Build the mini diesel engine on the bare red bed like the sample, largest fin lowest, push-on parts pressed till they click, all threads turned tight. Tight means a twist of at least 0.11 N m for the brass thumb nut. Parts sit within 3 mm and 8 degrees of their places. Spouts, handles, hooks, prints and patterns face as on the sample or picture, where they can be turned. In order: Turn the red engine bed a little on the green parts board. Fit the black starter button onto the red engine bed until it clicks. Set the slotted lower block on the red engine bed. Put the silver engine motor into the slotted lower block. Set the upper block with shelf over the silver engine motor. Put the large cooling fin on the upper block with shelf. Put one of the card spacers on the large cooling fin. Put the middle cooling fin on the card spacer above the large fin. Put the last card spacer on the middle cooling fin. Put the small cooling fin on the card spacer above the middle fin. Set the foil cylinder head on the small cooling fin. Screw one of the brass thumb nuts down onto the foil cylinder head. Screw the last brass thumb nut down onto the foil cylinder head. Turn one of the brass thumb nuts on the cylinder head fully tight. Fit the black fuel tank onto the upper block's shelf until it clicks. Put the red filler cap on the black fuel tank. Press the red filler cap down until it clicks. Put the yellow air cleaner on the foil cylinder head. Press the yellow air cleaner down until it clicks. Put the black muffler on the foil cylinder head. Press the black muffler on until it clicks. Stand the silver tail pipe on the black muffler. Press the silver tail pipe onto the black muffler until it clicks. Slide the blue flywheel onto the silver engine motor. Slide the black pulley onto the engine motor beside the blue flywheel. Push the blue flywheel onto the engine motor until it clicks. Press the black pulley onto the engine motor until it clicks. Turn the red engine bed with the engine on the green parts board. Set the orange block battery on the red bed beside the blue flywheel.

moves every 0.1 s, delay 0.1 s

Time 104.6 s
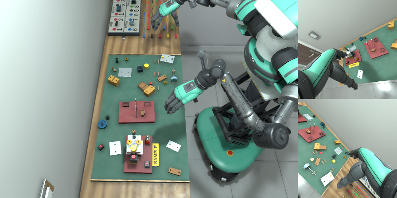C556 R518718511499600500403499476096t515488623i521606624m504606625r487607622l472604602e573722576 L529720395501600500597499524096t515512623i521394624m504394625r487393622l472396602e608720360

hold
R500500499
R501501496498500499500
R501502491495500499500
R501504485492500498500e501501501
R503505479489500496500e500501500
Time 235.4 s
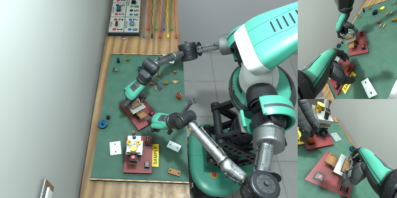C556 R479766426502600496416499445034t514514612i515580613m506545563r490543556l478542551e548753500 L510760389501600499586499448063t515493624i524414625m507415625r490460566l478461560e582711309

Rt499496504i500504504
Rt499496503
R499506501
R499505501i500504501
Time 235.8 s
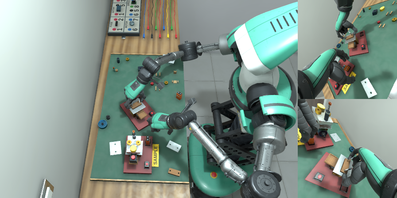C556 R479765426501600496416499445036t513512616i515581617m506545563r490543556l478542551e548753500 L510760389501600499586499448063t515493624i524414625m507415625r490460566l478461560e582711309

R499502501t501497500i500503500
R499499501t502498500
R500497501t502498499i500501499
Ri500499498
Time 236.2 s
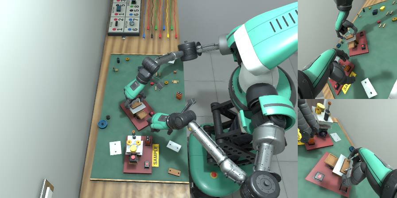C556 R479765426502600497416500445040t514510616i515585618m506545563r490543556l478542551e547752500 L510760389501600499586499448063t515493624i524414625m507415625r490460566l478461560e582711309

Rt501500499i500499499m500499504r500499504l500499503
R500499500m500498507
Rm500498507r500498507l501498506
R500495500m500500506l501499503 L503500500
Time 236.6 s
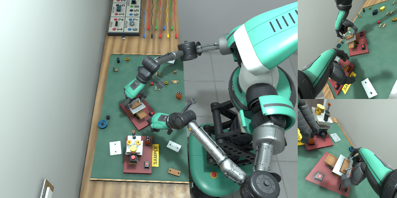C556 R479764426502600497416500445039t515510615i515584616m506544568r490542559l478541553e547752500 L510760389501600499586499448063t515493624i524414625m507415625r490460566l478461560e582711309

R500486500m500500504r500501503e496491501 L508500500
R500472500m500500503r500500502l500500502 L514499500
R500459500r500500502 L520499499
R501450499m500500501r500499503 L521500500
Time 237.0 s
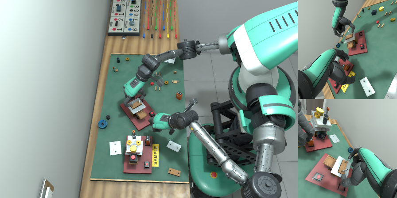C556 R479757426502600496416500445039t515510615i515584616m506543573r490541564l478540557e545747499 L514760389501600499586499448063t515493624i524414625m507415625r490460566l478461560e586713308

R501448499l500500501e489466495 L517500500
R500455500e491465500 L511500500
R499468501e494474500
R500482501l501500501
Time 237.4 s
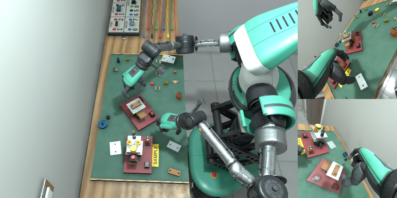C556 R479737426502600497417499445039t515510615i515584616m506543574r490540566l478540558e541734498 L520760389501600499586499448063t515493624i524414625m507415625r490460566l478461560e589714306

hold
Rl501499501
R500500500
hold
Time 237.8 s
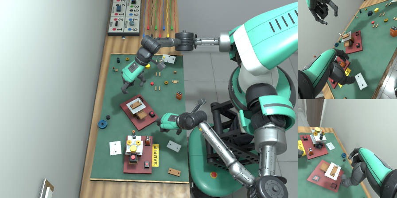C556 R479734426502600496417500445039t515510615i515584616m506543574r490540566l479539560e541733498 L520760389501600499586499448063t515493624i524414625m507415625r490460566l478461560e589714306

B500503500
B500513500
B501526500
B501539500
B502548500
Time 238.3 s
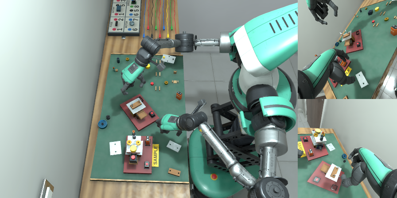C556 R479734421502600496416499445039t515510615i515584616m506543574r490540566l479539560e540733489 L520760383501600499586498448063t515493624i524414625m507415625r490460566l478461560e588714297

B502553499
B502551499
B501545500
B501535500
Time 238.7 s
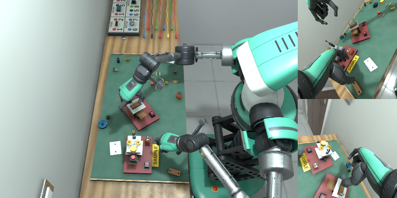C556 R478734398502600497416500445039t515510615i515584616m506543574r490540566l479539560e539733468 L518760360501600500585499448063t515493624i524414625m507415625r490460566l478461560e587714277

B501522500
hold
hold
hold
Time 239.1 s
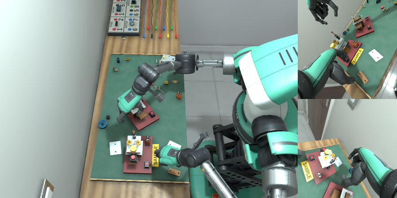C556 R477734389502600497416500445039t515510615i515584616m506543574r490540566l479539560e539733462 L518760352501600500586499448063t515493624i524414625m507415625r490460566l478461560e587714271

hold
hold
hold
hold
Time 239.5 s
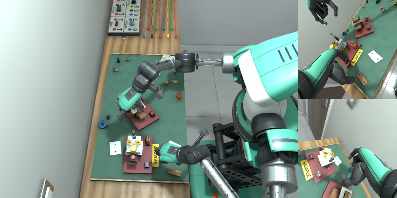C556 R477734391502600496416500445039t515510615i515584616m506543574r490540566l479539560e539733462 L518760353501600499585499448063t515493624i524414625m507415625r490460566l478461560e587714271

hold
hold
hold
hold
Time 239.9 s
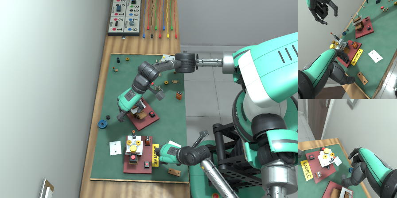C556 R477734391502600496416500445039t515510615i515584616m506543574r490540566l479539560e539733462 L518760354501600499585499448063t515493624i524414625m507415625r490460566l478461560e587714271

R500504500e499508497 L500504500e498510500
R499513500e497521493 L500512501e495525499
R498523500500500499500e495533492 L499523500500500499500e494538499
R498528499e494538492 L498527500e494542499
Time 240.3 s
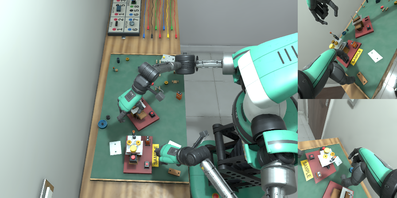C556 R477738391502600496416500445039t515510615i515584616m506543574r490540566l479539560e538740460 L518763354501600499586498448063t515493624i524414625m507415625r490460566l478461560e585723271

R499527500e494538493 L499527500e495540499
R501520500e493534493 L501521500e497535499
R503512500500500501500e491529492 L502514500e496533499
R503503500e492519492 L502505500500500501500e496526500
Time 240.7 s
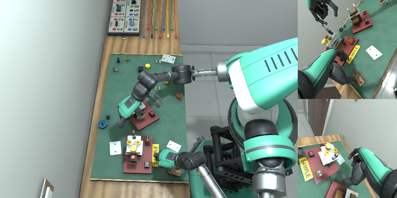C556 R477749391503600496416500445039t515510615i515584616m506543574r490540566l479539560e535755458 L518774354502600499585498448063t515493624i524414625m507415625r490460566l478461560e584738270

R502498500e496507494 L501499500e498514500
hold
hold
hold
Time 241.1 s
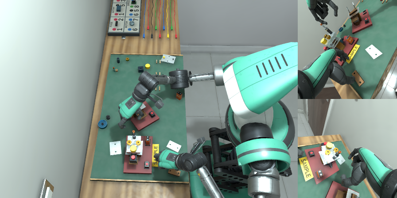C556 R478748391502600496416500445039t515510615i515584616m506543574r490540566l479539560e534757456 L518774353501600499585499448063t515493624i524414625m507415625r490460566l478461560e583741270

hold
Lt500501500i499498500m499502500
Lt500506501i497492501m498519492
Lt500514500i494485500m499536475
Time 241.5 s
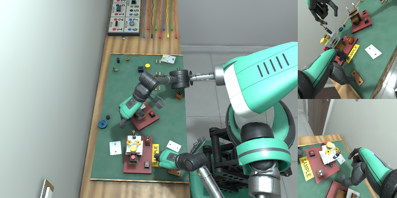C556 R477749391502600496416500445039t515510615i515584616m506543574r490540566l479539560e534757456 L518774354501600499585499448064t515493624i523413625m506416625r490460566l478461560e583742271

Lt500517499i493484499m500536459
Lt500513498i497489498m498521462
Lm501508475
Li497498499
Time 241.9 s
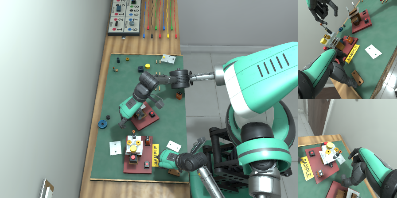C556 R478749391502600496416500445039t515510615i515584616m506543574r490540566l479539560e534757456 L518774354501600499585499448071t515511623i518395624m505456581r490460566l478461560e583742271

Lm501500496
Lt500499500i498501500m500500498
L498493500t500493502i499507502
L494484500t500488501i500511501
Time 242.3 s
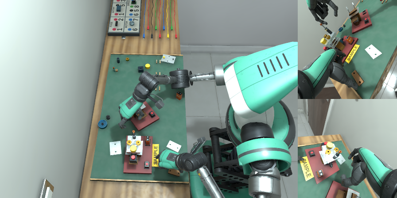C556 R478749391502600496416500445039t515510615i515584616m506543574r490540566l479539560e534757456 L518774354501600499585499448070t515511623i515395624m506456575r490460566l478461560e583742271

L488471501t500486500i500514500
L483459501t500489497i500512495
L478449502500503500500t500491492
L474444503500507500500i500504493
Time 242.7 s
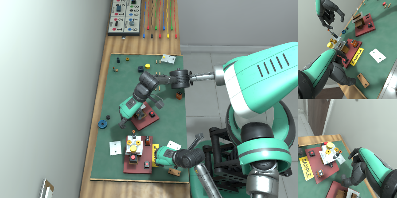C556 R478749391502600496416500445039t515510615i515584616m506543574r490540566l479539560e534757456 L512761354501600499585499448046t516495623i515413623m506457574r490460566l478461560e572742274

L470444504500511500500t500497496i500501498
L467445506500515500500t499497501i500506497m500500499r500500499
L464451508500516500500t499500500i500500499m501500500r500499500e459483532
L461458510500516500500t498500499m500500501e462480535
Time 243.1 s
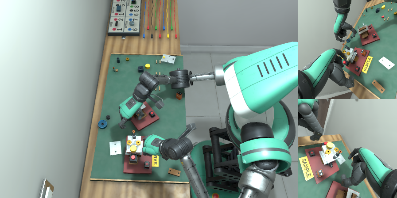C556 R477749391502600496416500445039t515510615i515584616m506543574r490540566l479539560e534757456 L499738356501600500575499434038t515490618i515417618m506456574r490460566l478461559e554738286

L459470513500514500500t500501498m500500501r500500501e467482535
R500500500 L458481515500513500500
L453488519500513501500
L447489524500515501500
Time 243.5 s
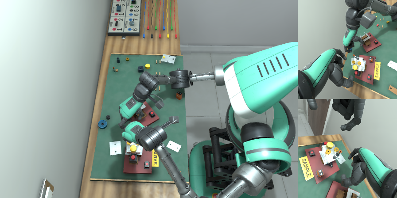C556 R477749391502600496416500445039t515510615i515584616m506543574r490540566l479539560e534757456 L483727361502600499560498420040t515491617i515415617m506457575r490460566l478461559e541730302

L450491527500515501500
L459492527500513501500
L470502522500510501500
L479515516499509501500
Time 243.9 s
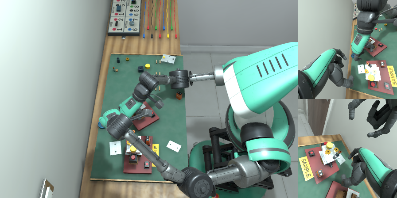C556 R477749391502600496416500445039t515510615i515584616m506543574r490540566l479539560e534757456 L464723372502600499542498409040t515491617i515415617m506457575r490460566l478461559e533720325

L484534511499510501500
L488548508500513501500
L491559506500514501500
L494563504500514501500e496531496
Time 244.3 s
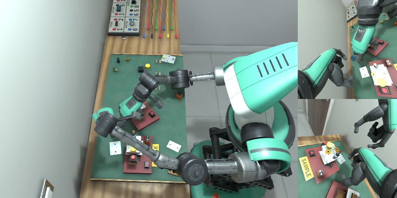C556 R477749391502600496416500445039t515510615i515584616m506543574r490540566l479539560e534757456 L458738377502600498526498403040t515491617i515415617m506457575r490460566l478461559e531727330

L496564503500510500500
L498563502501506500500
L499561501
L499554499
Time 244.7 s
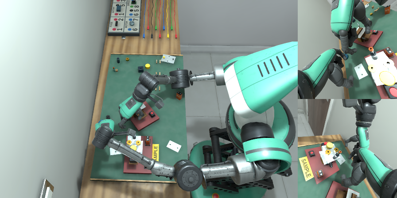C556 R478749391502600496416500445039t515510615i515584616m506543574r490540566l479539560e534757456 L457764378501600499513498401040t515491617i515415617m506457575r490460566l478461559e531741327

L500541500
L500528500
L500514501
L501505500
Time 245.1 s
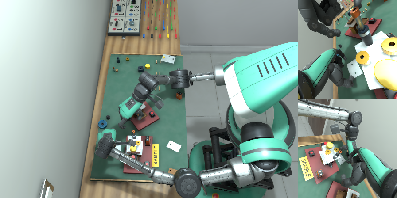C556 R477749391502600496416500445039t515510615i515584616m506543574r490540566l479539560e534757456 L457780378501600499513499401040t515491617i515415617m506457575r490460566l478461559e532748326

hold
hold
hold
hold
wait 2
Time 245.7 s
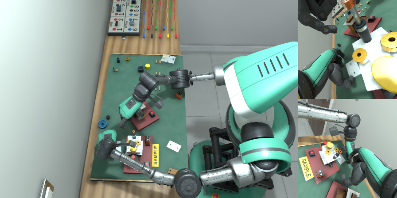C556 R477749391502600496416500445039t515510615i515584616m506543574r490540566l479539560e534757456 L457780378501600499513499401040t515491617i515415617m506457575r490460566l478461559e532749326

L500498500
hold
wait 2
L501507501
L501514501
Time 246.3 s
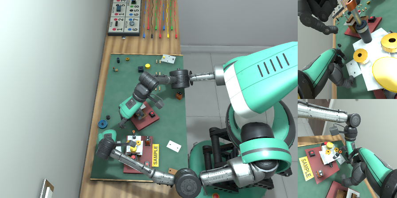C556 R477749391502600496416500445039t515510615i515584616m506543574r490540566l479539560e534757456 L457780378501600499513499401040t515491617i515415617m506457575r490460566l478461559e532749326

L500518500499500501500
L500516500e501505497
L501510500
hold
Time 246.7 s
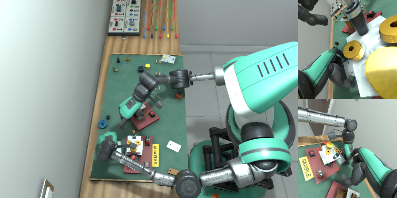C556 R477749391502600496416500445039t515510615i515584616m506543574r490540566l479539560e534757456 L457787378500600498513498401040t515491617i515415617m506457575r490460566l478461559e533751325

hold
hold
L500503499
L500504499
hold
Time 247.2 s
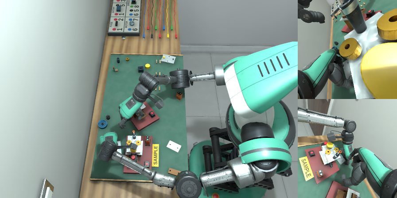C556 R478748391502600496416500445039t515510615i515584616m506543574r490540566l479539560e534757456 L457787378500600499513499401040t515491616i515415617m506457575r490460566l478461559e533751324

hold
hold
L500505499t500496493i500505493
L500507499
Lt501496493i501506493
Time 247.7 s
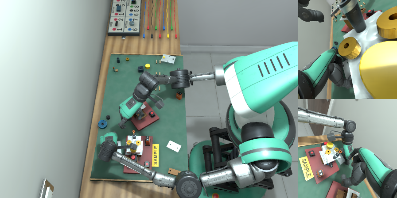C556 R477749391502600496416500445039t515510615i515584616m506543574r490540566l479539560e534757456 L457788378500600498513498401037t515488611i515417612m506457575r490460566l478461559e533752325

Lt500498500i500502501
Lt500496502i501506502m500500498r500500499l500500499
Lt500493502i501509501m500500497r500500497l501500497
L500502500t500492500i501510499m500500497
